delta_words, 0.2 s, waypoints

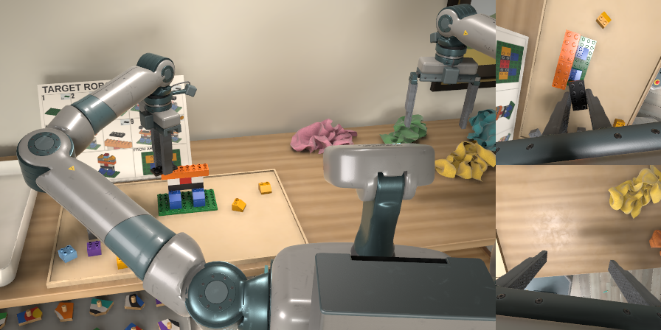R 482 599 1204, 0 100 0, 100 0 -5, 128. L -211 705 1156, 0 100 -1, 59 0 -81, 31. Base. Camera 859, 0 52 86, 100 -1 0

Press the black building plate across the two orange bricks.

R right 0 tipaway 0 L right 32 up 5 away 43 tipaway 1 cw 18 close 1 B500500500
